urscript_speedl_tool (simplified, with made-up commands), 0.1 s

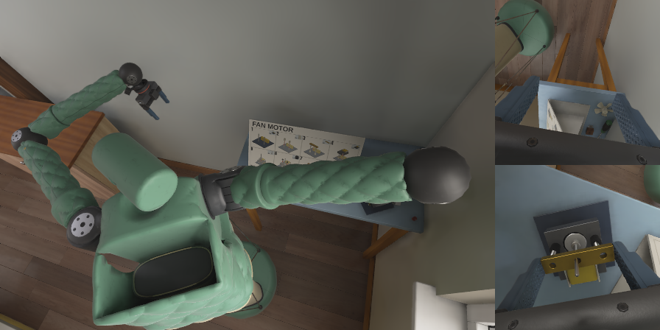R 412 1184 451, 0 100 0, -97 0 -25, 83. L -542 913 825, 19 98 -7, 36 0 93, 90. Base. Camera 1296, -13 87 48, 99 15 0

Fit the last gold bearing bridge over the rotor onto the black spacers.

right: speedl(in_tool([-0.002, -0.005, -0.014, 0.00, 0.00, 0.00]), a=5)
right: rq_move(74)
left: speedl(in_tool([0.000, 0.000, 0.000, 0.00, 0.00, 0.00]), a=5)
left: rq_move(47)
set_base([0.000, 0.000, 0.00])
